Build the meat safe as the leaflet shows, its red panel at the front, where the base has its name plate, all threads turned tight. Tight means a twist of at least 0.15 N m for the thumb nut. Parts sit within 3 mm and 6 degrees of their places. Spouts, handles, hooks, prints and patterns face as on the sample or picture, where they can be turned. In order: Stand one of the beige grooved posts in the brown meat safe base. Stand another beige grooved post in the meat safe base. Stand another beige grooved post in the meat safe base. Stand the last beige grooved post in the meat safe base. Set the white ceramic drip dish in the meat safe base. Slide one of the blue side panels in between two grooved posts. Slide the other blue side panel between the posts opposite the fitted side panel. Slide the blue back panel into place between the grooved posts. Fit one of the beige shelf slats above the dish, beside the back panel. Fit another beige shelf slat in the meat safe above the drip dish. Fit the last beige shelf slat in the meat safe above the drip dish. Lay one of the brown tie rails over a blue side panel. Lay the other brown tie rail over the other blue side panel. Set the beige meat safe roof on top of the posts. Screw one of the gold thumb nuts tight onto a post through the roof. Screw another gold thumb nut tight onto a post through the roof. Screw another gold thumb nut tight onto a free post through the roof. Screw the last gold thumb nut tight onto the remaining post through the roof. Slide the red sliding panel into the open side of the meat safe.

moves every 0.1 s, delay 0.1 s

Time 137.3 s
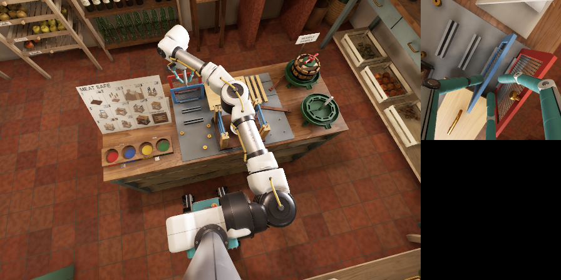C569 R465720418500600500478500597029t500479699i518510699m482510699e521647345

hold
R500499497
R500499497
hold
hold
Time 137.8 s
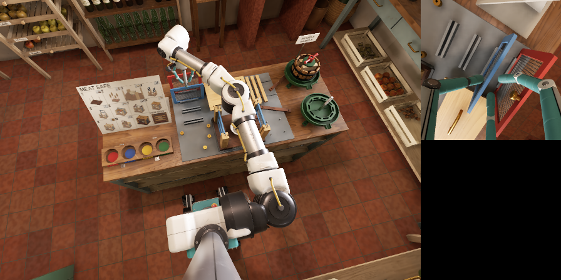C569 R465720418500600500478500597029t500479699i518510699m482510699e522647345

R500503497
R500508497
R500515497
R499520498
R499520498
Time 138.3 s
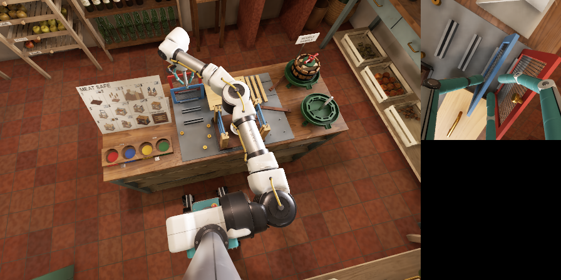C569 R465723418500600500478500597029t500479699i518510699m482510699e522648345

R499517498
R500511498
hold
hold
hold
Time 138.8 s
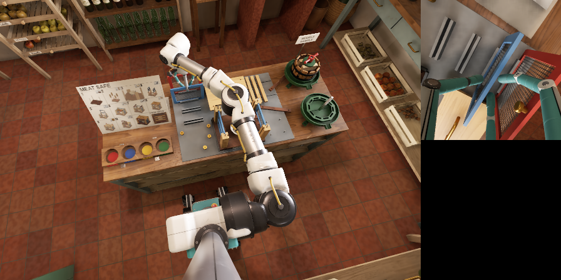C569 R465729418500600500478500597029t500479699i518510699m482510699e522652345

hold
Rt500503500i498499500m502499500
Rt500505500i496498500m504498500
Rt500505500i496498500
Rt500505500i496498500m504498500
Rt500505500i496498500m504498500
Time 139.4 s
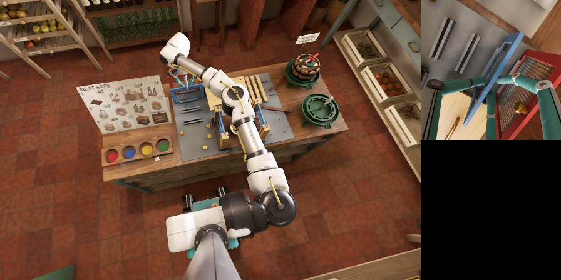C569 R465729418500600500478500597020t500484699i515508699m485509699e522652345

Rt500505500i496498500m504498500
Rt500505500i496498500m504498500
Rt500505500i496497500m504498500
Rt500500499i496497500m504497500
Ri495496500m504496500
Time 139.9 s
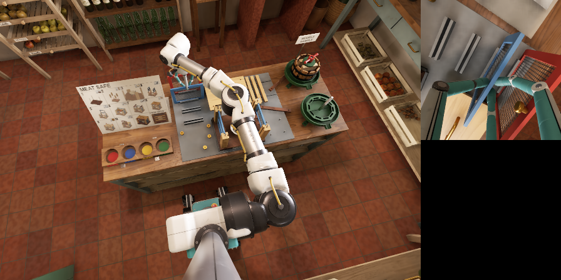C569 R465729418500600500478500597009t500490700i510507700m491507700e522652345

Ri495496500m504496500
Rt500501500i495496500m504496500
Ri498498499m502498499
Rt500509497i489493494m511493495
Rt500517493i480488489m520488489
Rt500522491i475485486m525485486
Rt500520492
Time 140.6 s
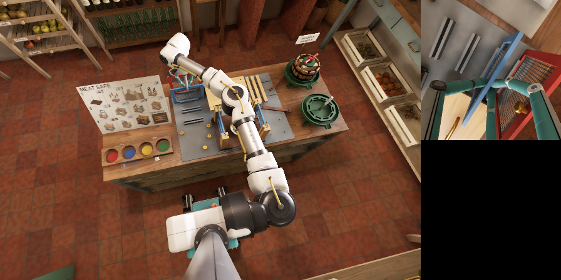C569 R465729418500600500478500597002t500489699i504503699m496503699e522652345

R500494497
R500488498
R500477498e496487498
R500468498
R499461498
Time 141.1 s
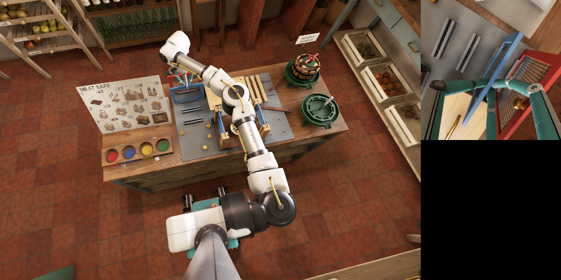C569 R465726418500600500478500597001t500489699i503503699m496503699e522651345

R499460497
R499465497
R500474497
R500484497
hold
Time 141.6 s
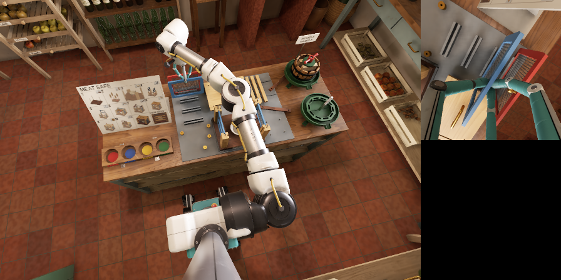C569 R465713418500600500478500597001t500489699i503503699m496503699e522643344

hold
hold
hold
B499498502
B497490507
B495479515
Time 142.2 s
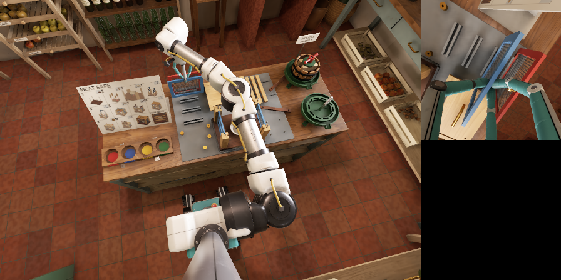C569 R465712418500600500478500597001t500489699i503503699m496503699e522643344

B492467523
B490456529
B488448534
B487442539
B486438542
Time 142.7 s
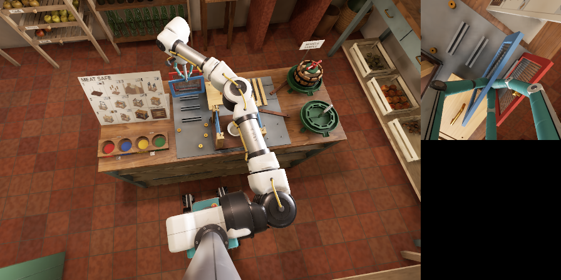C569 R468712419500600500478500597001t500489699i503503699m496503699e527643346

B486437544
B486437544
B486439542
B487443539
B488449535
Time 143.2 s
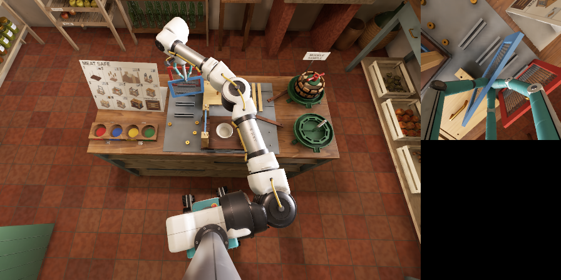C569 R465712418500600500478500597001t500489699i503503699m496503699e522643344

B490457530
B492466524
B495477516
B497489508
hold
